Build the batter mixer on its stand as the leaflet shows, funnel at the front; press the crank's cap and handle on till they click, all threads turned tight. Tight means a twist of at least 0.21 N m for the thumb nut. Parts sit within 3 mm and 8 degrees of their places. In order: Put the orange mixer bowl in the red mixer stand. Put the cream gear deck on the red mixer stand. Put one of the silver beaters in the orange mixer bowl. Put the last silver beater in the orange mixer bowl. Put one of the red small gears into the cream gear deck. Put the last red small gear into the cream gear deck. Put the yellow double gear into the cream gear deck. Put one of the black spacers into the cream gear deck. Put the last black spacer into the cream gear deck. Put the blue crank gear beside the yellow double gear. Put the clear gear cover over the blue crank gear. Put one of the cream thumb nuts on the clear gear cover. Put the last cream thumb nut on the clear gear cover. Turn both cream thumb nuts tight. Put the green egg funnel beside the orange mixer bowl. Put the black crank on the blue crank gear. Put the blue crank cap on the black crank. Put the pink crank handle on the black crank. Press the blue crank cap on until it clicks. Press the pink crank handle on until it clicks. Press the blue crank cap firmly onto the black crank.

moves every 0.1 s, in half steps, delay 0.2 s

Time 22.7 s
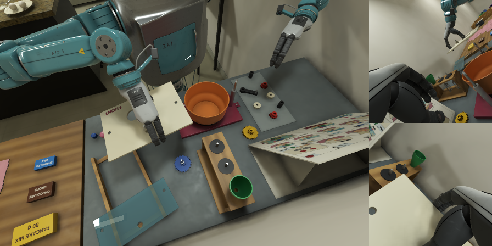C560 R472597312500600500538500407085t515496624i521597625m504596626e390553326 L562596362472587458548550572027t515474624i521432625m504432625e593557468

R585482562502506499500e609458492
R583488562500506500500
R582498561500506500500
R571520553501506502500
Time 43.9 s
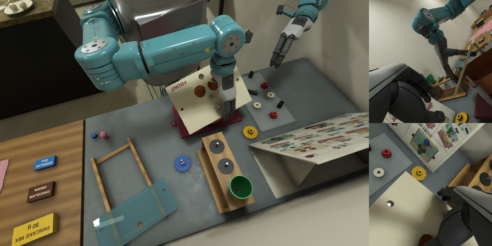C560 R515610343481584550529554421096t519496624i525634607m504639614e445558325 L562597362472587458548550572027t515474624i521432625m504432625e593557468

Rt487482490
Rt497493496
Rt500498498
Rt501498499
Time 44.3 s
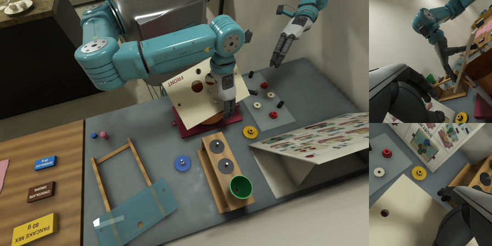C560 R515610343481584550529554421096t504474615i525634607m504638615e445558325 L562597362472586458548550572027t515474624i521432625m504432625e593557468

Rt500496497
hold
hold
hold
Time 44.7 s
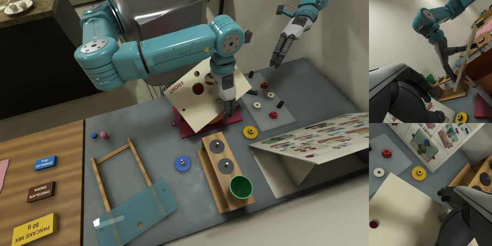C560 R515610343482585550530553421096t505474615i525634607m504638615e445558325 L562597362472586458548550572027t515474624i521432625m504432625e593557468

Rt501496497
Rt502495496
Rt502495497
hold
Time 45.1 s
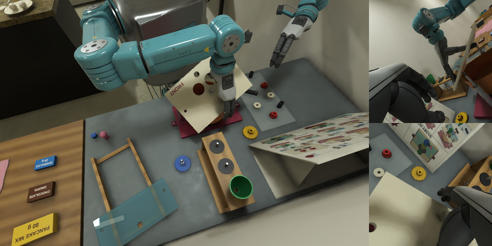C560 R515610343482585550530553421096t506472613i525634607m504638615e445558325 L562597362472586458548550572027t515474624i521432625m504432625e593557468

hold
Rt500497498
Rt501496497
R500500500499502503500
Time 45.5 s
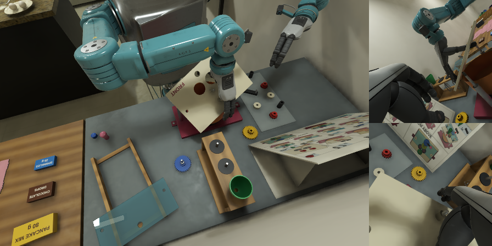C560 R515610343482585550530553421096t507470612i525634607m504638615e445558325 L562597362472586458548550572027t515474624i521432625m504432625e593557468

R501502497
R501502497500502504500
R500504496498504505500t501497497
Rt501496497
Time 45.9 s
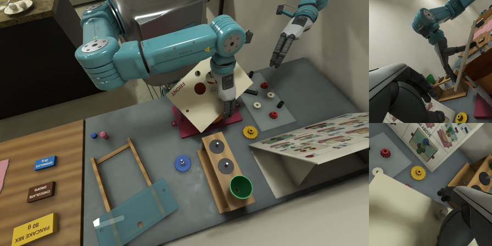C560 R516610343481585550528553420096t508469611i525634607m504638615e445558326 L562597362472586458548550572027t515474624i521432625m504432625e593557468

R499504498499504503500t501496497
R499504498500504504500
R501504497498504505500t501497497
R500502496498502505500
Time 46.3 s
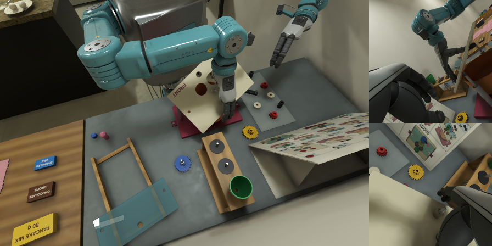C560 R515611342480584550524553419096t509467610i525634607m504638615e447558326 L562597362472586458548550572027t515474624i521432625m504432625e593557468

R500502496500502504500
R501504497500504504500t501497498
R501504497
R501502497497504504500t502497498
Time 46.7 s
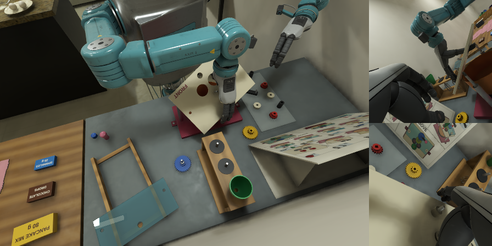C560 R515612341478584550521554418096t510466609i525634607m504638615e448558327 L562597362472587458548550572027t515474624i521432625m504432625e593557468

R498502496498504505500t501498498
R498504496t500498498
R501504497500502504500
R501504497500504504500m499500500
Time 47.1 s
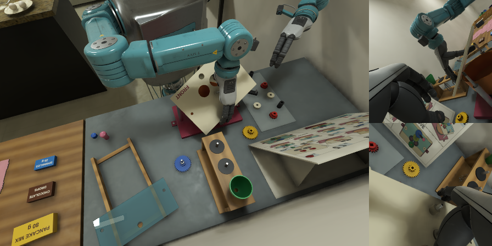C560 R515613341477584549517553417096t512466608i525634607m505638615e449558327 L562597362472586458548550572027t515474624i521432625m504432625e593557468

R499504498500504504500
R498504496500504504500t500498498
R500504496500504504500m499499500
hold
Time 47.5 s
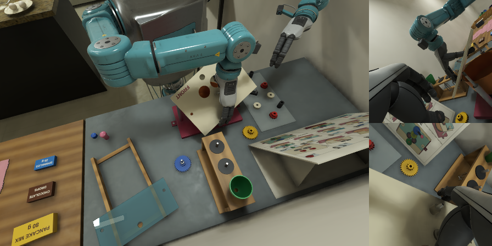C560 R515614340475583550513553417096t512465608i525634607m504638615e451559328 L562597362472586458548550572027t515474624i521432625m504432625e593557468

R499502498499502503500t501498499m500498501
R499502498499502503500
Rm501498502
Rm501499502
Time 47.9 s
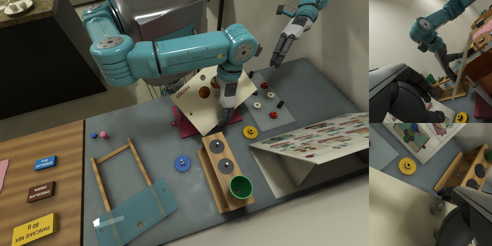C560 R515614339474583550510553416096t513465608i525634607m504638615e452559328 L562597362472587458548550572027t515474624i521432625m504432625e593557468

Rt499499499
Rm500500501
hold
hold
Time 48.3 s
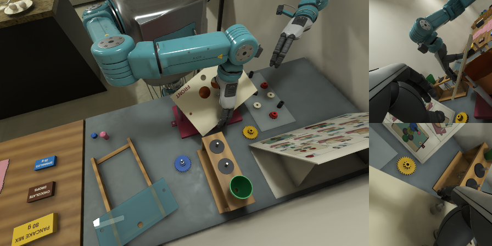C560 R515615339474583550510553416096t513465608i525634607m505638616e452559328 L562597362472586458548550572027t515474624i521432625m504432625e593557468

R503500501501498497500
R504500503502494495500
R505500502504492491500m499500499
R508500502504492491500t498498498
R508500502504490491500
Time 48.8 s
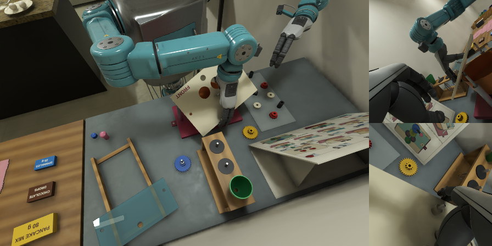C560 R516615340476583550516554417096t512465608i525634607m504638616e451560328 L562597362472586458548550572027t515474624i521432625m504432625e593557468

R508500502504490491500t498499498
R506500503504490491500t498499499
R506500503504492491500
R506500503504492491500
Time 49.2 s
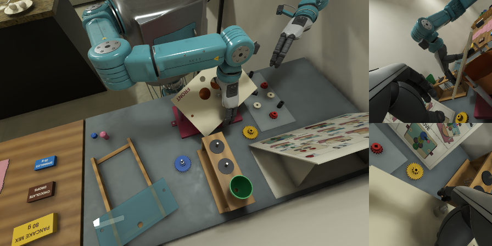C560 R518615340477583550524555420096t510465607i525634607m504638615e449561327 L562597362472586458548550572027t515474624i521432625m504432625e593557468

R508498502504490491500
R508498502504490491500t499499499
R506498503506492490500
R506500503506492490500
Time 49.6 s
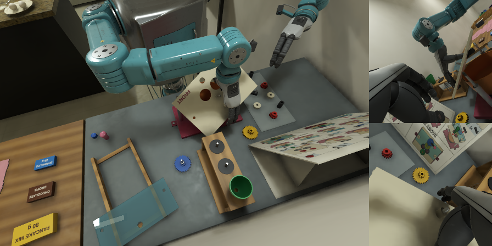C560 R519615341479583551533555424096t508465607i525634607m504638615e448562326 L562597362472586458548550572027t515474624i521432625m504432625e593557468

R506500503504490491500
R507498505504490491500t500499499
R507498505504492491500
R506498503502492492500
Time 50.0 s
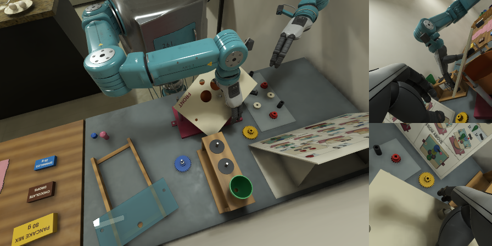C560 R521615342482583553542555428096t507465607i525634607m504638615e446564325 L562597362472586458548550572027t515474624i521432625m504432625e593557468

R504498503502494495500
R501500502503496496500
hold
R500500500
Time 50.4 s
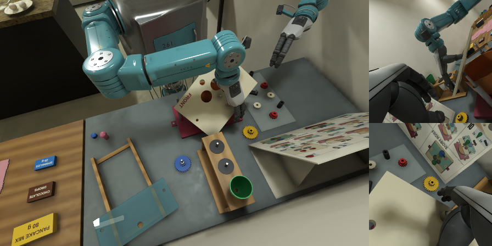C560 R522615342483583554548554431096t507465607i525634607m504638615e445565324 L562597362472586458548550572027t515474624i521432625m504432625e593557468

hold
hold
Rt501498499i499493506m500487507
Ri498493506m500485508
Ri498493506m500486507
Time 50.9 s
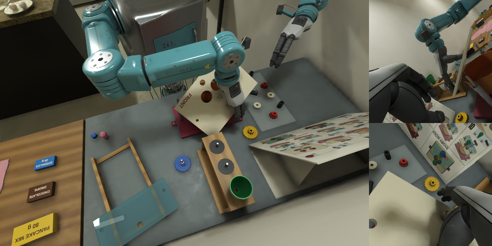C560 R522615342483583554548554431096t507465607i525632608m504635617e445565324 L562597362472586458548550572027t515474624i521432625m504432625e593557468

Ri499493505m500490503
Ri499491506m500493501
Ri499489507m500495501
Rt499499499i499489506m500494500
